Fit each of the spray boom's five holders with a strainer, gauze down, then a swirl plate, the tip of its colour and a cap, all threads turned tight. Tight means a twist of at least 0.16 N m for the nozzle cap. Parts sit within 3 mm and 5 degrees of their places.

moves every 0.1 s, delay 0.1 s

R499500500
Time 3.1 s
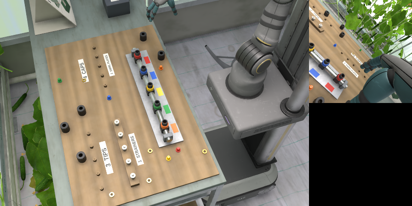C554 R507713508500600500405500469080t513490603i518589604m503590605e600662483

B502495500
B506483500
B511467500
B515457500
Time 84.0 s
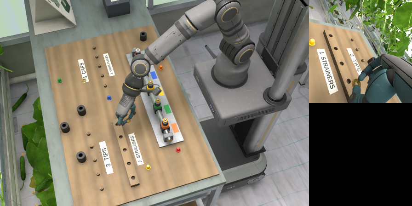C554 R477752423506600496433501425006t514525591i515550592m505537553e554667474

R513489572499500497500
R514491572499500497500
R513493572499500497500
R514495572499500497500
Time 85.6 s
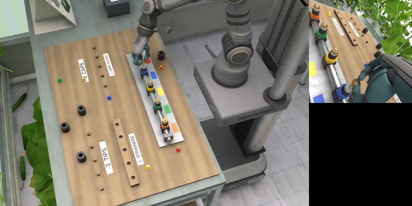C554 R488748481512599493434503425006t515525591i515549592m505537555e562664486

hold
R499500499
hold
hold
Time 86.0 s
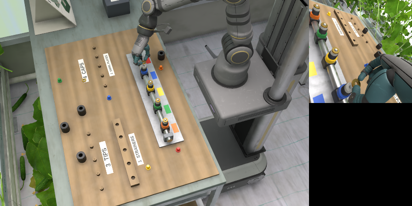C554 R488748481512599493434503425006t515525591i515549592m505537556e562664486

R500504499501500502500
R501507499502501504500
R501509499
R500509500
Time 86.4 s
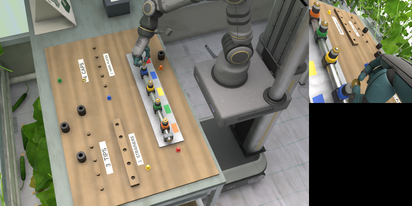C554 R488750481509599494433502426006t515525591i515549592m505537556e563664485

R499508500
R499507501
hold
R500503500
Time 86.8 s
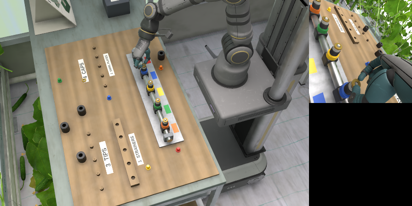C554 R488753481509599495433502426006t515525591i515549592m505537556e562664485

hold
hold
Ri500498499
R499501500500501500500t500501500i500499500
R499500500t500499500i500501500
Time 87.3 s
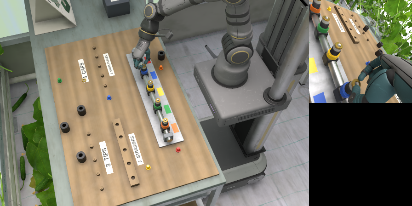C554 R488753481509599495433502426006t515525591i515549592m505537556e562664485

R499499500t500498500
R499494500t500497500i500503500
R498488501500501500500t499496500i499506500m500500501
R492484500500503500500t499494500i499509500m500499504
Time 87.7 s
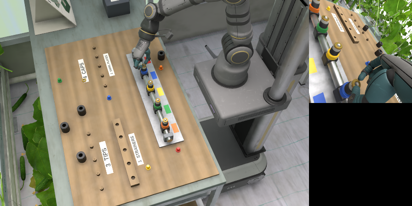C554 R488752481509599495432502427009t515522591i515551592m505537556e563664485

R483485500500505501500t500497500
R467491500501509501500t500499500m500500504
R454499500501513501500m500500503
R444508499502518502500
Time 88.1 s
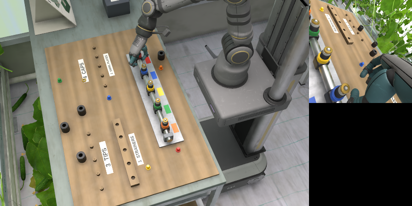C554 R481748481508600495427502431016t514519591i514559592m505537560e560664485

R441515499502521502500
R441520499502523503500m500500501
R443523500502523503500
R445525499502523503500
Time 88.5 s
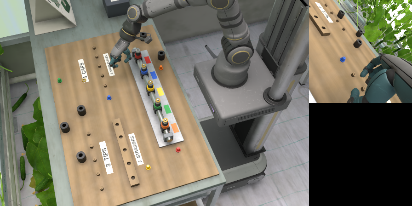C554 R462753480505600495413502450016t514519591i514559592m505537562e547669482

R446526499503523502500
R445529499503524502500
R444532499503523502500e459536475
R447533499503520502500e460541474
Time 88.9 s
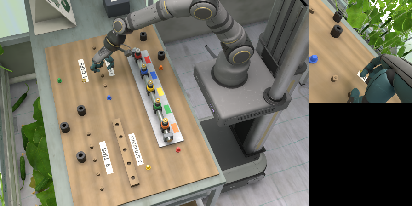C554 R444761480502600497403502475016t514519591i514559592m505537562e533679476

R452532499502517502500
R463525499502512502500
R475518500
R486510500501504501500
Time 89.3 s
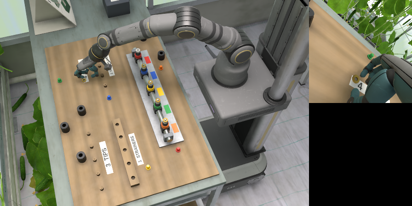C554 R429771479501600499400501493016t514519591i514559592m505537562e523691470

hold
hold
hold
hold
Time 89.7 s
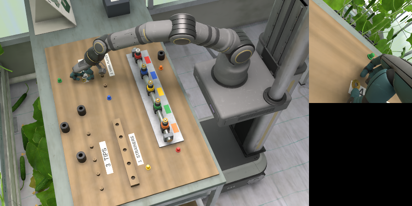C554 R426773479500600500400500495016t514519591i514559592m505537562e522693469

hold
hold
R501499501
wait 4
R499503500500499500500t500505500i500495500
R499505500
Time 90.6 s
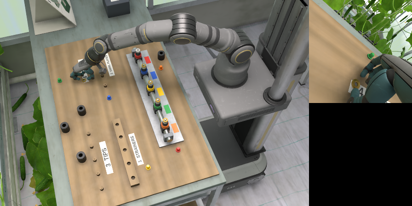C554 R427773479500600500400500495015t514520591i514559592m505537562e522693469

R499505500i500495500
Ri501495500
Rt501502500i501495500
Ri501495500
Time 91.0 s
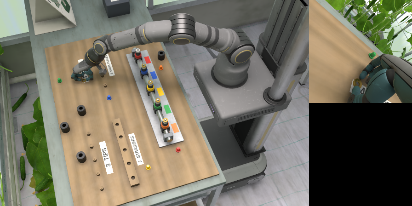C554 R426774479500600500400500494008t514524591i515553592m505537562e522694470

Rt500503500i500495500
Rt500500499i500499499
Rt500502498i500497498m500500499
Rm500500497
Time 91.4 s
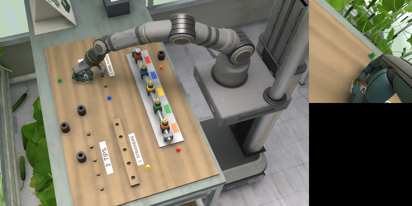C554 R426774479500600500400500494006t515524591i515550592m505537562e522694470

R500495501t500504498i501496498
R502489501m500500497
R510480504t500505498i501495498m500500497
R520473509499500500500i501494497
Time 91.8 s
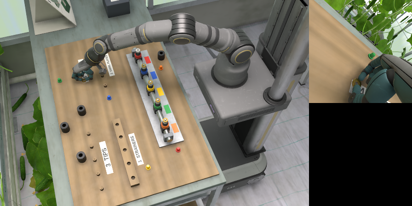C554 R427773479500600500400500494005t515525590i515550592m505537559e523692470

R533466515498500500500t500506498i501493497m500500497
R544463519496500499500
R552463522496500499500
R556466523495500498500m500500498
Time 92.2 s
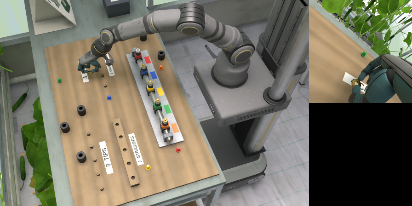C554 R438762484500600497400500494005t514525591i515549592m505537556e534678474

R558469524495500498500
R559472525495500498500
R561476526495500498500t501507497m500501498
R561481526495500498500
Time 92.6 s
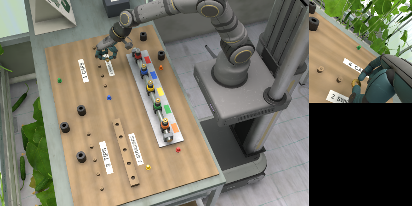C554 R457751492501600492400501495005t514525591i515549592m505537554e551667481

R559488525496500498500
R554495523496500498500
R542501518
R529504512
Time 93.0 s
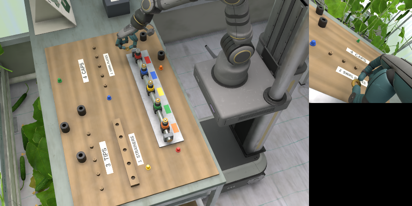C554 R476747500502599487400502495006t515525591i515549592m505538553e566663486

R515504506
R506502503
R501501502500500499500
R499500501
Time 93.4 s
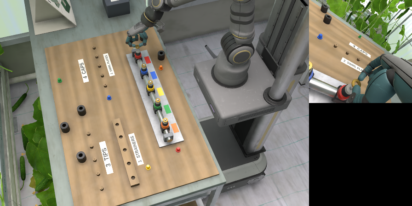C554 R482749503503599486400502494006t515525591i515549592m505538553e568663487

hold
hold
R500503500499500500500
R500506500498500500500
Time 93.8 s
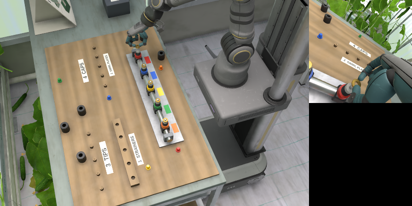C554 R482749503504599486400503494006t515525591i515549592m505538553e568663487

R500509500
R500509500
R499508500
R499506500
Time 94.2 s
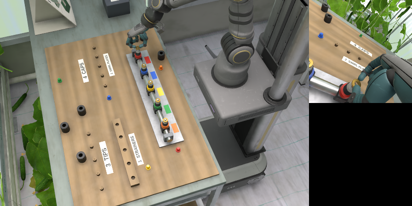C554 R482752503504599484400503494006t515525591i515549592m505538553e566663487

R499505500
hold
R500502500
hold
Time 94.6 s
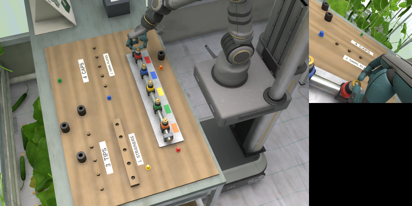C554 R482753503504599485400503494006t515525591i515549592m505538553e565663486

hold
hold
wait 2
R499501499
hold
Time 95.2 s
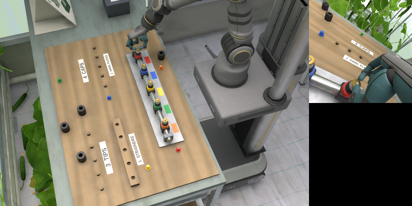C554 R482753503504599485400503494006t515525591i515549592m505538553e565663486

hold
hold
hold
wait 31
Rt499507497
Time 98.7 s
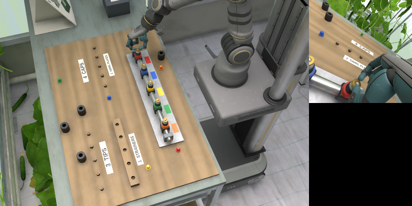C554 R482753503504599485400503494006t515525591i515549592m505538553e565663486

hold
hold
hold
hold
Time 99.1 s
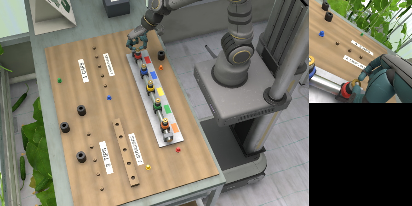C554 R482753502504599485400503494006t514525591i515549592m505538553e565663486

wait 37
R499501500500499500500t500504498i501496498
Rt500501500i500499500
R499500500t500499500i500501500
R499499500t500498500i500502500
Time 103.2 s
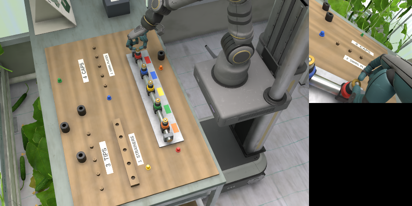C554 R482753502504599485400503494006t514525591i515550592m505538553e565663486

R499494500t500497500i500503500
R500489501t499495500i499506500m500499502
R500485501t499491500i498511500m500500505
R500486500t499491500i498513500m500500505
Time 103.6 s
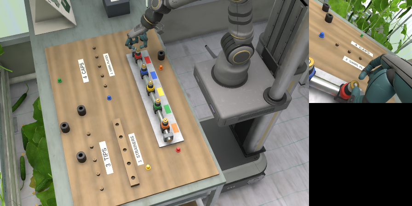C554 R482750503503599485400503494018t513517591i514558592m505537556e566663487

R499490500m500500505
Rm500500505
R499498500m500499504
hold
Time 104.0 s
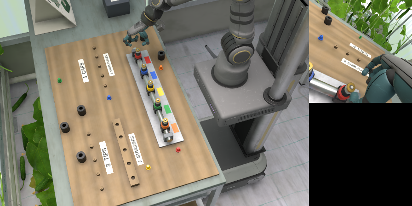C554 R482748503504599485400503494025t513513591i513566592m505537561e568663487

hold
Rm500500501
Ri500501501
Rt501497506i501506507m499501510
Rt502489512i502515512m499511528
Rt500481512i505520511m499537540
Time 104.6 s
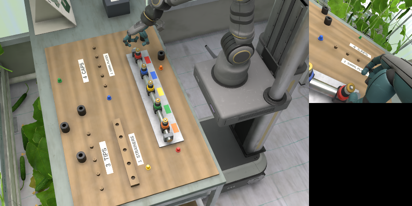C554 R482748503504599485400503494033t514509597i514573599m504537573e568663487

Rt501481507i506515505m501549532
Rt499487501i503507500m501538515
Rt499494500i503502500m501521502
Rt498497499m500510500
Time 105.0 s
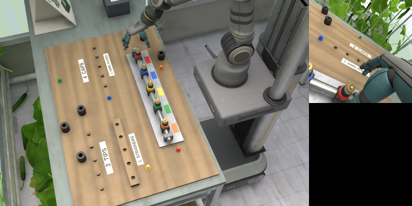C554 R482748503504599485400503494080t514491604i518586605m505583605e568663487

hold
Rm500504500
hold
hold
R498495499t500507502i500495501m500498500
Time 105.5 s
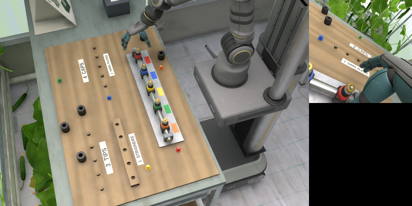C554 R482748503504599485400503494080t512489603i520589604m505590605e568663487

R494491498t500513502i500489501m500492500
R483488495501499500500t500516501i500486501m500488500
R471489492501500501500t500512500i500488500m500488500
R456494487502500502500t500509500i500489500m500488500
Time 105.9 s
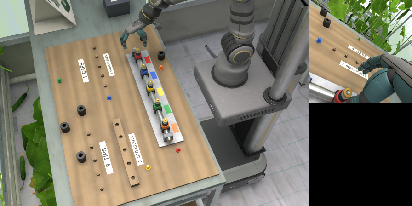C554 R477744501504599485400503493060t513504605i520575605m505579605e566663486

R446499484502500503500t500511500i500489500m500488500
R440505481503500503500t500506500i500495500m500488500e452515483
R437510480503500504500t500504500i500495500m500495500
R437513480504501504500t500503500i500496500m500495500
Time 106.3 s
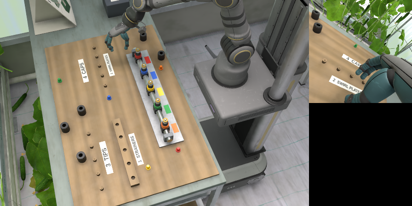C554 R459745495501599488400500493041t513512605i520566605m505566605e551667481

R437516481504501505500t500503500
R438518482504501505500t500500499i500499500m500499500
R439519481504501505500t500505499i500497499m500497499
R439520482504501505500t500502500i500499500m500499500
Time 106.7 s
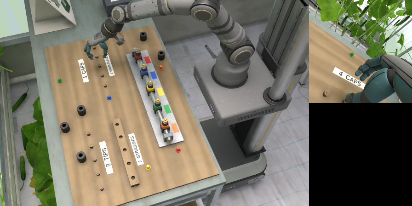C554 R438751489496600493400496494035t513515604i520562605m505563605e536677476

R439521482504501505500t500503500i500498500m500498500
R439523482504500505500t500499500i500501500m501500500
R440524482503500505500t500499500i500501500
R445523484503500504500m500501500
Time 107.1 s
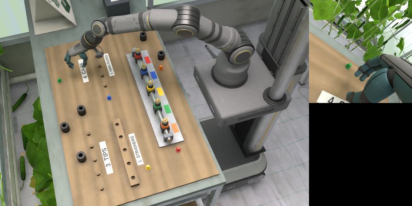C554 R418758483492600497401492494033t513516604i520562605m506562605e522693473

R451521486
R463517490502501503500
R475513492501500502500
R487508496
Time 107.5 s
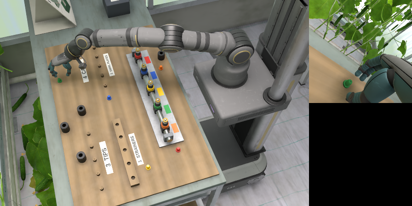C554 R404764478489599499401489494034t513516604i520562605m505563605e513712475

hold
R498501500
hold
hold
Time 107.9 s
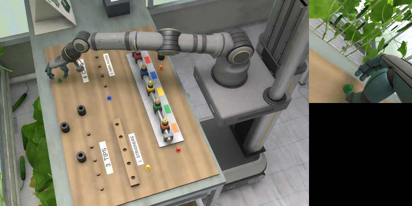C554 R403765478489599499401489494034t513516604i520562605m505563605e512716477

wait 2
Re500497504
hold
Re500495510
Re500496511
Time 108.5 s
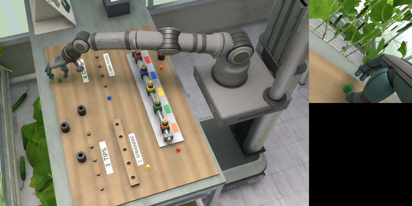C554 R403765478489599499401488494034t513516604i520562605m505563605e512715478

Re500496513
hold
Re500498511
Re500499512
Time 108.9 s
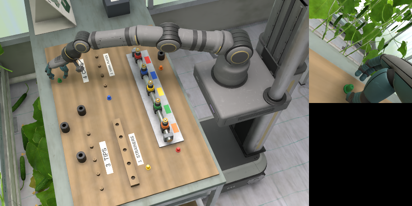C554 R403765478489599499401489494034t513516604i520562605m505563605e512714482

Rt500501500i500499500m500499500
R499501501t500505500i500495500m500495500e501503509
R499506501500501501500e499503506
R499509502i500495500m500495500
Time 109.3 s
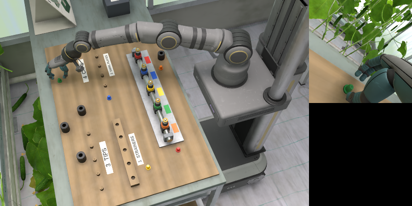C554 R402766478488599499401488494029t513518604i520560605m505560605e512714485

R499511501t500504500i500495500m500495500
R499509501i500495500m500495500
R499507500t500504500i500495500m500495500
R500504500t500504500i500495500m500495500
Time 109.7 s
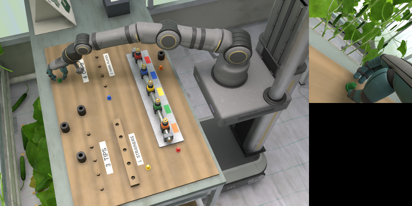C554 R402769478488599499401488495019t513522604i520554605m505554605e511716485

Rt500504500i500495500m500495500
Rt500504500i500495500m500495500
Rt500504500i500495500m500495500
Rt500504500i500494500m500495500
